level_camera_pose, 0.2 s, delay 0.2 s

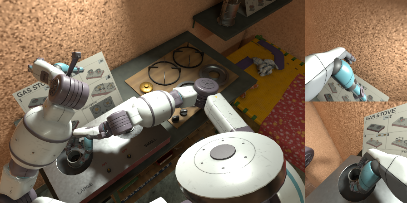R -312 927 391, -41 69 -60, -83 -1 56, 33, tips 21 22 153, 21 94 155, 9 56 79. L -323 601 593, 3 61 79, 99 11 -12, 119, tips 21 13 152, 30 -130 154, 6 -130 154. Camera 1013, 1 81 59, 100 -2 0
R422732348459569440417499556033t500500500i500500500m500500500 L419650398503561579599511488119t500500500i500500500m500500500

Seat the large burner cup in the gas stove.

R422733348459569440417499556018t501514498i502486498
